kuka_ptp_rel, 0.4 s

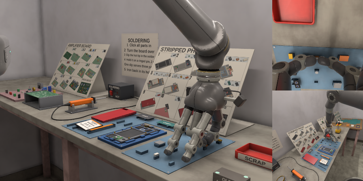R joints -23 63 -38 93 40 51 105, 642 -39 16, 0 1 -100, -93 -37 0, 2, tips 0 -15 158, 30 120 161, 0 10 160, -30 115 165. Torso joints 831. Base. Camera 204 -671 308, 35 92 -19, 94 -35 0

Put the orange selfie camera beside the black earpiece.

PTP_REL {A1 -5.22, A2 -2.91, A3 -1.26, A4 3.91, A5 -0.46, A6 -0.33, A7 2.95}
GRIP(0.0)
SET_index({index_x 0.0, index_y -1.6, index_z 0.9})
